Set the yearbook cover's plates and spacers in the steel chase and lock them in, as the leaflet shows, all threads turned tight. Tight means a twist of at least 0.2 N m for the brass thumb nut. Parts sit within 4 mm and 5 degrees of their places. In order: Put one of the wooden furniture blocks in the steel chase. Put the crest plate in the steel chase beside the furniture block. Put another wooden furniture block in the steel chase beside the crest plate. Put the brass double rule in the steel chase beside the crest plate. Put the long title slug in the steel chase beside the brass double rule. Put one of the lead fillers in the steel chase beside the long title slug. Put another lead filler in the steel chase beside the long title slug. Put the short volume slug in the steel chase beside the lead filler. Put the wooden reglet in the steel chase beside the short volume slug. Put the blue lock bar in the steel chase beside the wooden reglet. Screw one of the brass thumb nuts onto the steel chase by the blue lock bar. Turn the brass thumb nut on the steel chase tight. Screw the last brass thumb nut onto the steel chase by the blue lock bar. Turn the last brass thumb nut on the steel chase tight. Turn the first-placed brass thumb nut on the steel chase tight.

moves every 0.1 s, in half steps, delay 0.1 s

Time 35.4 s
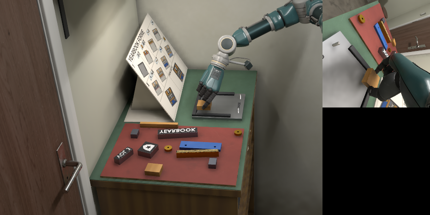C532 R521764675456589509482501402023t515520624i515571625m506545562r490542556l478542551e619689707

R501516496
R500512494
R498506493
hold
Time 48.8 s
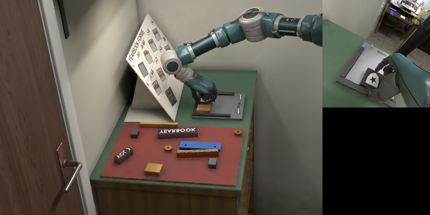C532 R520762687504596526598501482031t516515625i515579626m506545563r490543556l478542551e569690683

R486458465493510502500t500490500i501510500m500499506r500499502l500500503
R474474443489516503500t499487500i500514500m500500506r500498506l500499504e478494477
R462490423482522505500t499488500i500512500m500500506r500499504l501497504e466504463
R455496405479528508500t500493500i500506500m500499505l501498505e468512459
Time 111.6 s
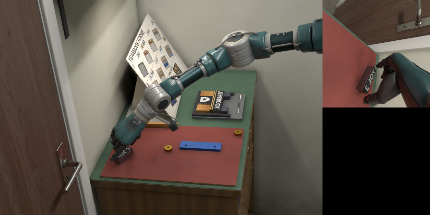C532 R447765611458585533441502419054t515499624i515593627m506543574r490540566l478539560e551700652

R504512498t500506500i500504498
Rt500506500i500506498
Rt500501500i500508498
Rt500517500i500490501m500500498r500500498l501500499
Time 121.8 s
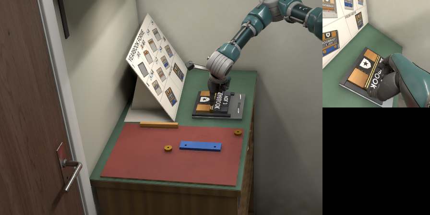C532 R521757671489599503516499599027t515518625i515576625m506543575r490541566l478539560e579681693

R391496447497498492500
R391498447497498492500e411508411
R399498452498498493500e424506409
R415498459500498494500e436510416
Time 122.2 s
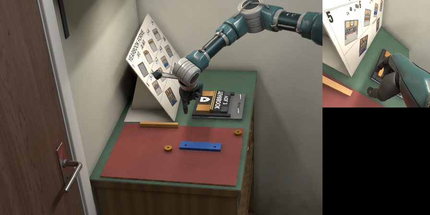C532 R497756660496600501515499599027t515518625i515576625m506543575r490541566l478539560e561682674

R438506469
R458516480501500499500
R477512489500500500500
R494508495
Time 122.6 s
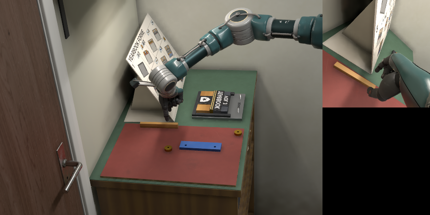C532 R485758655500600501515499599027t515518625i515576625m506543575r490541566l478539560e553685663

hold
hold
hold
R501500499
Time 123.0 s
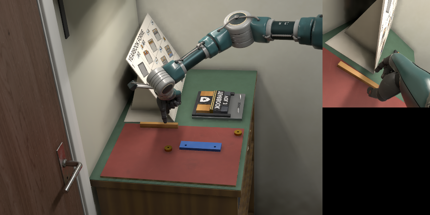C532 R484759654499600501515499599027t515518625i515576625m506543575r490541566l478539560e554686663

Re501518499
Re504530501
R503498500e504536501
R503498500e507538501
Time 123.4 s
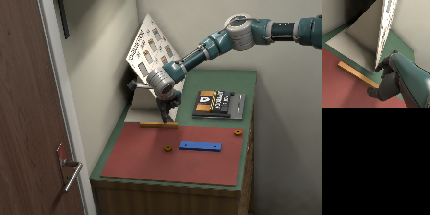C532 R484759654500600501515499599027t515518625i515576625m506543575r490541566l478539560e555690663

Re508542500
Re504538496
hold
R501498499
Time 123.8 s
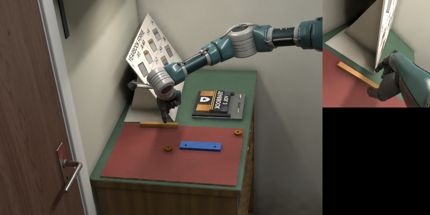C532 R484759654500600501515499599027t515518625i515576625m506543575r490541566l478539560e556697664

hold
hold
R503506497t500502500i500499500
R503514497t500506500i500495500
R503520497
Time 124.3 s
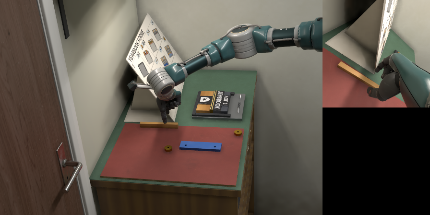C532 R484761654499600501515499599024t515520625i515575625m506543575r490541566l478539560e556698663

R501518499t500505500i500495500
R501518499t500505500i500495500
R503516497
R503516497t500505500i500495500
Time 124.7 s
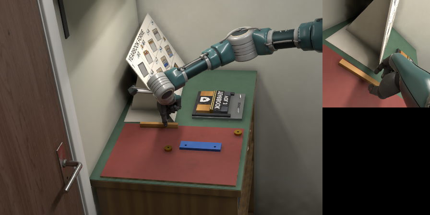C532 R484765654499600501515499599015t515526625i515569625m506543575r490541566l478539560e556700662

R503516497t500505500i500495500
Rt500505500i500495500
Rt500505500i500495500
R501498499t499505500i500495500
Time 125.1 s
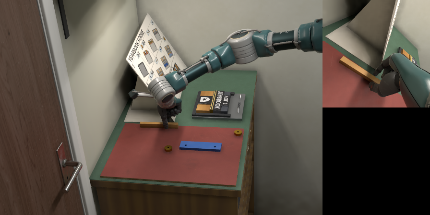C532 R484767654499600501515499599006t516532625i516563626m506543575r490541566l478539560e556701662

Rt499505500i500495500
Rt500505500i501495500
Rt501508497i501492497m500500499r500500499
Rt503524490i504477490m500500497r500500497l501501498
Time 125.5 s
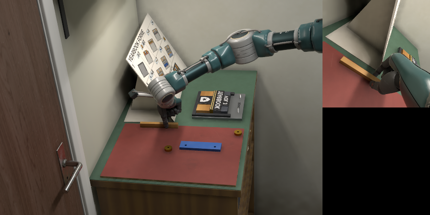C532 R484767654499600501515499599001t515535625i516559626m506543575r490541566l478539560e556701662

Rt505537480i507465480
Rt505540477i507462476m500500497r500500497l501500497
R503494497t506539478i506461476m500500497r500500497l501500497
R503486497t508538478m500500497r500500497
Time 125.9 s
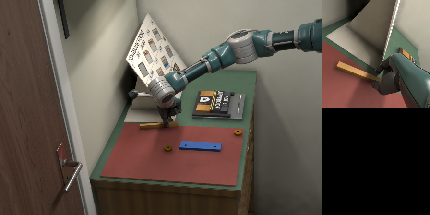C532 R484767654499600501515499599000t512538623i517559625m506544571r490540562l479539556e556701662

R503470500m500500497r500500497l500500498
R506458500500498500500t510538478m500500497r500500497l500500498
R520446499501494499500
R541444497501488499500i508461475m500500497r500501497l500501498
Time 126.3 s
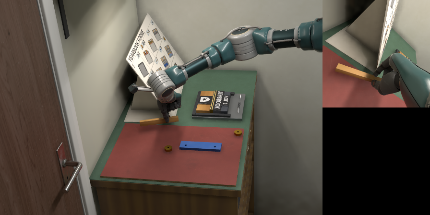C532 R485759654500600501513499599000t513538623i516559625m506544567r490540559l479540554e557698665

R566460499500482500500
R589484501499474499500m500500497l500501498
R610498502499468499500e572494584
R625500502500464500500t510538479i508461476m500501498r499501499l500501499e582486585
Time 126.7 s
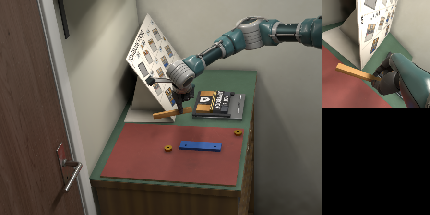C532 R503754655499600501495499600000t513538623i516559625m506544564r490541557l478541551e569695682

R632502500500462500500
R633502501500460497500
R632500509500456497500
R629500520500450497500t511538478r500501500
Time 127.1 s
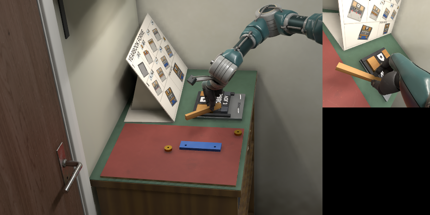C532 R531754656499600501465499594000t513538624i516559625m506545563r490542556l478542551e590693698

R617502542500442497500
R598500562499432499500
R562500583499428499500
R527498600499428499500
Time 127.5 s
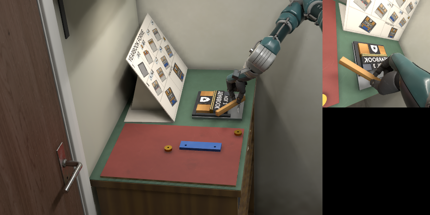C532 R551755669501600500426501567000t517538624i516559625m506545563r490543556l478542551e627681708

R503500599500434500500
R494502588500444503500e586464487
R492514564500462503500t502538478e541484492
R494524541500478503500e511496497
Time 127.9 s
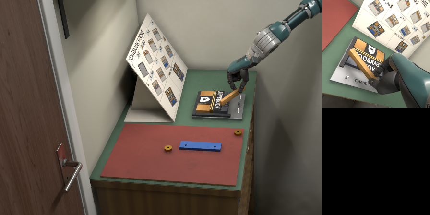C532 R551757687501600501405501532000t522538624i516559625m506545563r490543556l478542551e646673706

R496522519500490500500t500537479
hold
hold
Rt499537479i509461475
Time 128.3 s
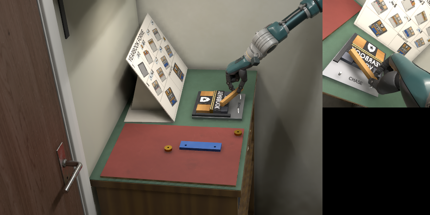C532 R551760690501600501404501528000t522538624i516559625m506545563r490543556l478542551e645673706

hold
hold
hold
R499500499t498537479i509460475
hold
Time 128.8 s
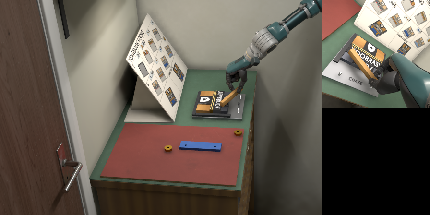C532 R551760690501600501404501528000t521538624i516559625m506545563r490543556l478542551e645673706

hold
R501498499
hold
R504500498502486504500
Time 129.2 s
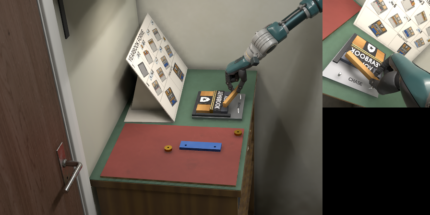C532 R550760690501600501404501528000t518539624i516559625m506545563r490543556l478542551e645673706

R507504498504460507500t501536480i509459474
R508512500504456507500
R504520501504474504500
R501526499501492501500
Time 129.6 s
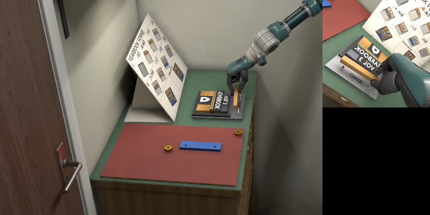C532 R551762690497600503400497505000t514539623i516559625m506545563r490543556l478542551e646671706

R501528496
R501524496
R500514492t510535481
R500508492
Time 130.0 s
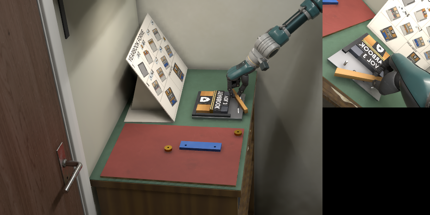C532 R551767690496600503400496504000t510539623i516559625m506545563r490543556l478542551e644673706

hold
hold
Rt512535481
hold
R503498494
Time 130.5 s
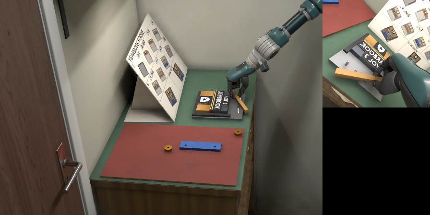C532 R551767689496600503400496504000t510539623i516559625m506545563r490543556l478542551e644673707

R504488493
R504472496
R504458496
R503462494t512536480
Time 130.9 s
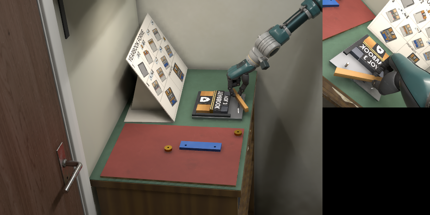C532 R552762688496600503400496504000t511539623i516559625m506545563r490543556l478542551e647671706

hold
R500496497
hold
hold
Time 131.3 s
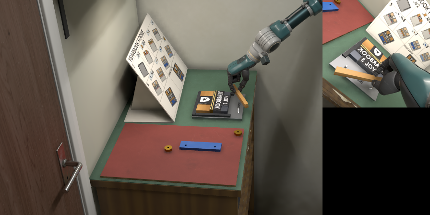C532 R552759688497600503400496504000t512539623i516559625m506545563r490543556l478542551e648670706

Rt512531484i507465480
R501500499500502500500t512526488i506468484
R500500500499510499500t511524490i505471486
R499500501499516499500t507523491i505474488
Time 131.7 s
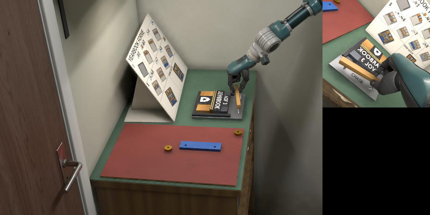C532 R552760689497600503400497507000t520537624i516558625m506545562r490543556l478542551e647670706

R497500500497522497500t501522491i505476489
R497500500498524496500t498521491i504478490
R497500500498522496500t497520492i504479491
R499498501497520497500
